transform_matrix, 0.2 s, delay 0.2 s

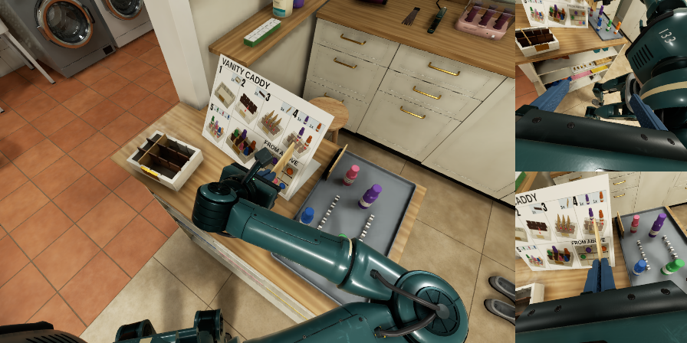R 397 -398 1075, 58 -52 -62, -67 -74 0, 3. L 241 258 1183, 0 -81 -59, -99 -9 13, 110. Base. Camera 118 -336 1542, 53 -7 -84, -15 -99 -1
right matrix: 0.467 -0.668 0.579 0.397 -0.415 -0.744 -0.524 -0.398 0.781 0.004 -0.624 1.075; gripper: 0.003
left matrix: 0.159 -0.987 0.000 0.241 -0.582 -0.094 -0.808 0.258 0.797 0.129 -0.590 1.183; gripper: 0.110
base: 0.000 0.000 0.000

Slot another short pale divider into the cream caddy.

right matrix: 0.482 -0.649 0.589 0.433 -0.409 -0.761 -0.503 -0.307 0.775 0.002 -0.632 1.060; gripper: 0.000
left matrix: 0.160 -0.987 0.000 0.241 -0.582 -0.094 -0.808 0.258 0.798 0.129 -0.589 1.183
